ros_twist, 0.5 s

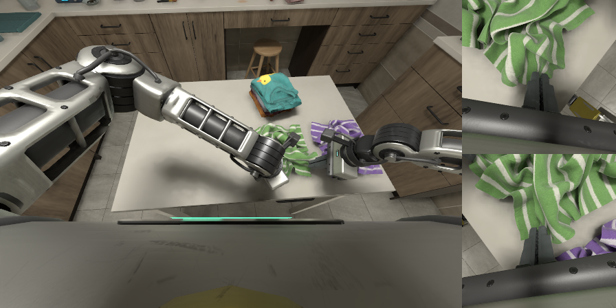R 306 -265 880, 20 26 -94, 96 -24 14, 2. L 277 -124 880, 19 -29 -94, -89 -45 -4, 2. Base. Head 0 62. Camera 104 0 1333, 47 0 -88, 0 -100 0

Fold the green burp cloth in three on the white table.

right_twist: {linear: {x: 0.007, y: 0.004, z: 0.078}, angular: {x: 0.04, y: 0.08, z: 0.23}}
right_gripper: {position: 0.000}
left_twist: {linear: {x: 0.016, y: 0.017, z: 0.078}, angular: {x: 0.09, y: -0.05, z: -0.03}}
left_gripper: {position: 0.000}
cmd_vel: {linear: {x: 0.000, y: 0.000}, angular: {z: 0.000}}
head: {pan: 0.00, tilt: 0.00}
